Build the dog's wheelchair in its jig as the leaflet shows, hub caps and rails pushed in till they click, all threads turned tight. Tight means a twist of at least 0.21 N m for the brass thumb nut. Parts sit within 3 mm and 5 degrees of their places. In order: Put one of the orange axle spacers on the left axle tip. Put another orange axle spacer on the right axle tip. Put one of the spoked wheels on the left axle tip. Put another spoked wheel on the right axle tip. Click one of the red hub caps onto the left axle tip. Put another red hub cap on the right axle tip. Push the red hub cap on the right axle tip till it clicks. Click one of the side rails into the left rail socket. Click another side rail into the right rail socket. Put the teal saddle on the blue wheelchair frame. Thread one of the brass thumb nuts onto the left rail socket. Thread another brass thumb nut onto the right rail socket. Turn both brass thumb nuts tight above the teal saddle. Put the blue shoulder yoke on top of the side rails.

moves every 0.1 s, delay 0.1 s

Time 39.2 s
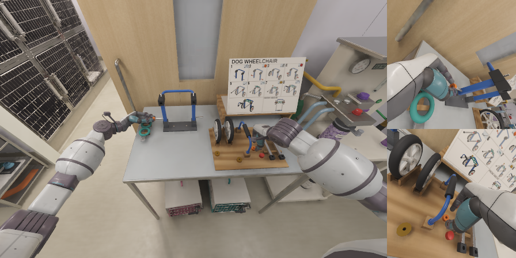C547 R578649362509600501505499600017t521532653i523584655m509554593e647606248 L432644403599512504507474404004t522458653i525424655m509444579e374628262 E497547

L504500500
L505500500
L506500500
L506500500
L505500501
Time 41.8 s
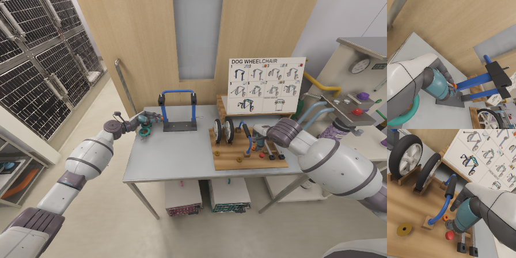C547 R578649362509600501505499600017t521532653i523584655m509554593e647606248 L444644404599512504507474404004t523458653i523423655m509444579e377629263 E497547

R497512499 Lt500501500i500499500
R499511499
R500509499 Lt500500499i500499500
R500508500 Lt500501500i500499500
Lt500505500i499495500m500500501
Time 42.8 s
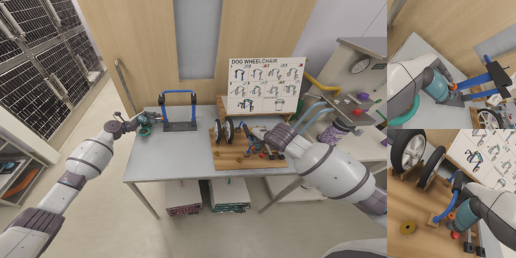C547 R577655362509600501505499600017t521532653i523583655m509554593e646608247 L444645404599512504507474404016t522468653i523416654m509446588e377629264 E497547

R500501500t501509500i501492500 L484497500502502502500m500500503
Rt500512500i501489500 L480487501506505508500
Rt501506499i501493499m500500499 L481474502510509514500
Rt501510497i502487496m500499496 L481462502515513519500m499500501
Rt502514495i503484494 L483459499517516523500
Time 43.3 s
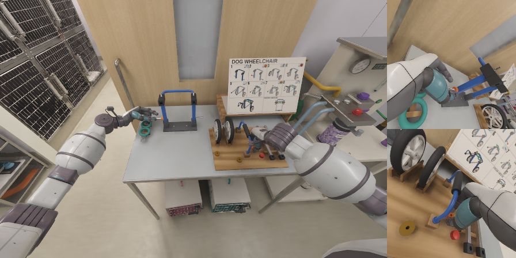C547 R577655362509600501505498600005t522540653i523578655m509554592e646608246 L435636404595529495498488401016t522468653i523416655m509446592e371622268 E497547

R500501499m500500496 L485457494519517524500m500500501
Rt501514496i502486496m500500496 L488457488519518525500e475465511
Rt501511497i502489497m500500496 L493460479519518525500e473466505
R500499500t501513496i502487496m500500496 L495459474519518525500
R500494500t501511497i501489497m500500496 L499462470518518524500
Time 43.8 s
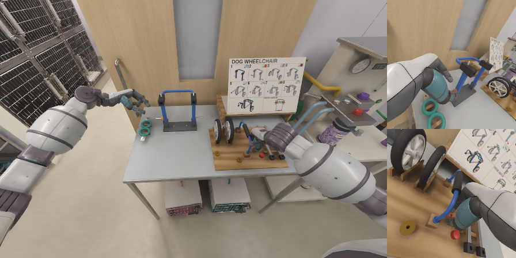C547 R577655362509600501505499600004t522541653i524577654m509554586e646608246 L429618397572568486470512405016t522468653i523416655m509446593e361608272 E497547

R500486500t501513496i501487496m500500496 L500462468518518524500
R500475500500499500500t501508498i501492498m500500496 L500464467518518524500
R500467500t501505499i501495499 L500466465519518524500
R500456501500498500500m500501498 L502469463519518524500
R500448500500498500500m500502498 L503475460518518524500
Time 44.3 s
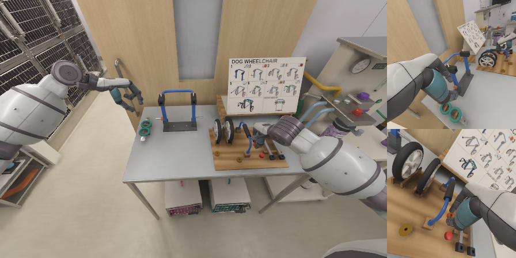C547 R577643362509600501504498600005t522540653i524577655m509554580e648605248 L426600380532595497435520426016t522468653i523416655m509446593e349593269 E497547

R498442500500497500500t501507498i501493498e509478516 L504480457518518524500
R492443498500495500500t501508498i501492498e507479518 L505486456517517523500
R475457494500491500500t501510497i501490497 L505493458515515520500
R459476490500487501500t501511497i501489497 L504497464512513517500
R448500488500485501500t501513496i502488496 L503500473508509512500
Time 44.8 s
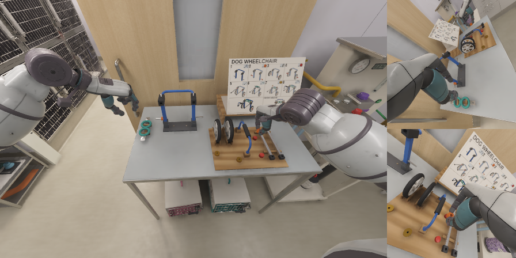C547 R570618360508600503493497600005t522541653i524577655m509556579e650596257 L427593360494597524412506454016t522468653i523416655m509446593e339581260 E497547

R446516488501485500500t501514496i502486496 L502499483505506507500
R446527488500485500500 L502500492502503503500
R446528487500486501500t502512497i502489497 L501500498
R446528487501486501500t502513496i502487496
R446529487501486501500t502512497i502489497
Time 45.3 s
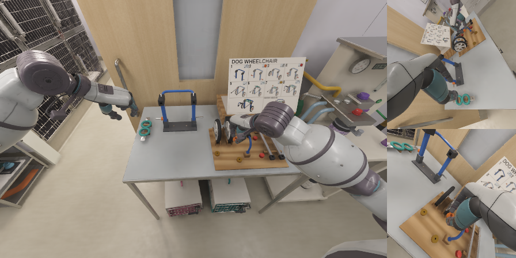C547 R542627353507600506467497595005t522541653i524577655m509556578e640609264 L428592354486594532408500461016t522468653i523416655m509446593e336578255 E497547

R447529488501486501500t501510497i501490497
R449530491501487501500t501509498i501492498
R454534498500490501500t501510497i501490497
R461537505500493501500t501512497i502489497
R472535508500496501500t501514496i502487496
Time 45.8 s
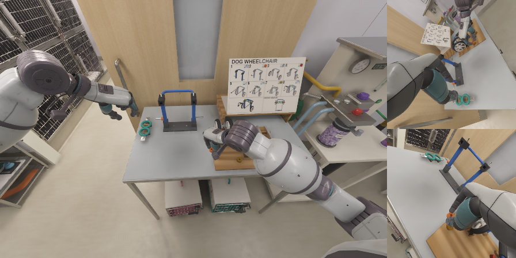C547 R516643350505599509448495585005t522541653i524577655m509556578e625623269 L428592354486594531408500461016t522468653i523416655m509446593e336578255 E497547

R481530507i502486496
R491522505501499500500t501515496
R496515502
R500507500e503499498
R501503500500500501500t502510497i502490497
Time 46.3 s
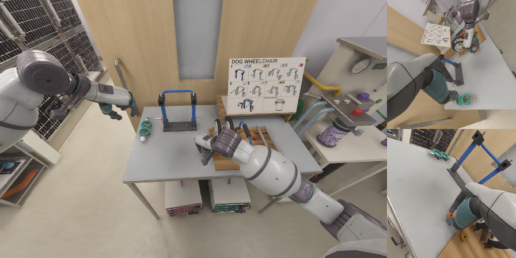C547 R508656352505599509445495583004t522542653i524577655m509556578e617629269 L428592354487594531408500461016t522468653i523416655m509446593e336578255 E497547

Rt501506498i501494498
hold
hold
Ri501494499
hold
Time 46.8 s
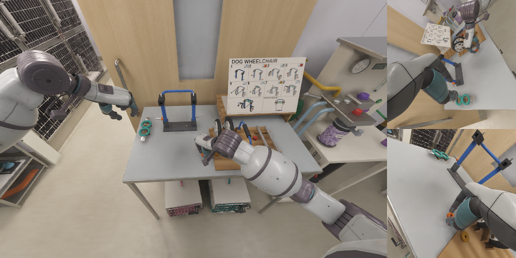C547 R509656352504599509445495583005t522541653i524577655m509556578e618629268 L428592354487594531408500461016t522468653i523416655m509446593e336578255 E497547

hold
R500501500
R500503500
R500505500
R500505500
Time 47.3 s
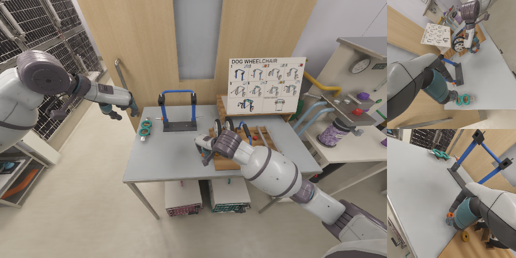C547 R509657353504599509445495583005t522541653i524578655m509556578e618629268 L428592354487594531408500461016t522468653i523416655m509446593e336578255 E497547

R500500500t501507498i500492498
Ri501491498
hold
hold
Rt501508498
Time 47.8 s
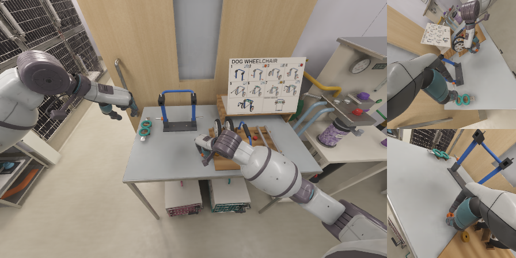C547 R509656352504599509445495583005t522541653i524577655m509556578e618629268 L428592354487594531408500461016t522468653i523416655m509446593e336578255 E497547

hold
Rt501505499i501495499
Rt500501500i500499500
Rt500499500i500501500
R501500500
